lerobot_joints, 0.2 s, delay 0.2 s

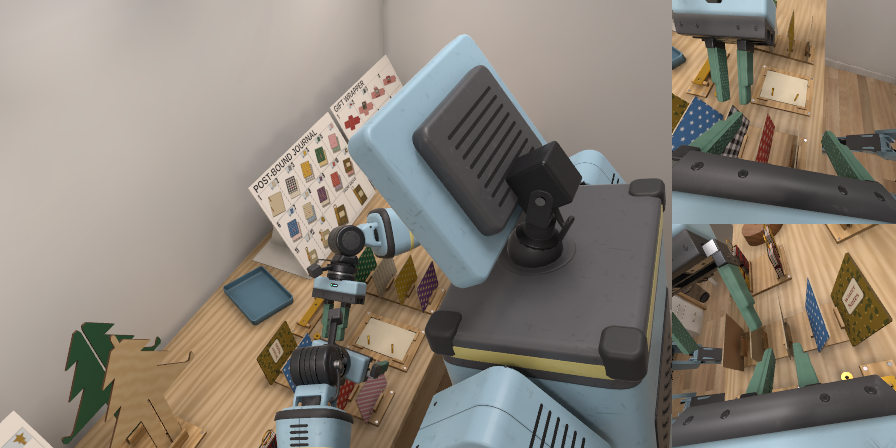R joints 63 34 -56 96 93 -71 -41, 449 -63 96, -15 70 -69, 98 -1 -21, 26. L joints 51 28 -51 120 -114 73 -24, 364 -13 123, 0 -70 -71, -100 0 1, 110. Torso joints 471. Base. Camera 21 598 1056, 40 -66 -64, -89 -46 -7
{"right_j1.pos": 63.0, "right_j2.pos": 34.4, "right_j3.pos": -55.8, "right_j4.pos": 95.6, "right_j5.pos": 92.9, "right_j6.pos": -70.7, "right_j7.pos": -41.2, "right_grip.pos": 24, "left_j1.pos": 51.4, "left_j2.pos": 27.7, "left_j3.pos": -51.3, "left_j4.pos": 119.6, "left_j5.pos": -114.5, "left_j6.pos": 73.0, "left_j7.pos": -23.6, "left_grip.pos": 100, "t1.pos": 471.4, "forward.pos": 0.0, "left.pos": 0.0, "turn_left.pos": 0.0}

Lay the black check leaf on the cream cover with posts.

{"right_j1.pos": 61.7, "right_j2.pos": 31.4, "right_j3.pos": -57.5, "right_j4.pos": 93.6, "right_j5.pos": 89.7, "right_j6.pos": -68.4, "right_j7.pos": -41.1, "right_grip.pos": 24, "left_j1.pos": 52.3, "left_j2.pos": 27.2, "left_j3.pos": -51.1, "left_j4.pos": 119.7, "left_j5.pos": -114.1, "left_j6.pos": 73.8, "left_j7.pos": -22.8, "left_grip.pos": 100, "t1.pos": 471.4, "forward.pos": 0.1, "left.pos": 0.0, "turn_left.pos": 0.0}
